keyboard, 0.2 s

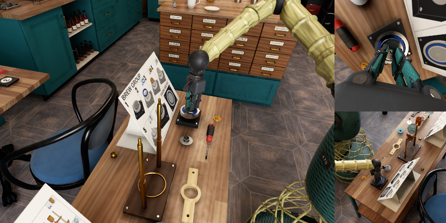R 141 630 840, -1 100 0, -55 -1 84, 20. Camera 718, 2 63 78, 100 -3 0

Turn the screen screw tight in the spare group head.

> a3 w3 q21
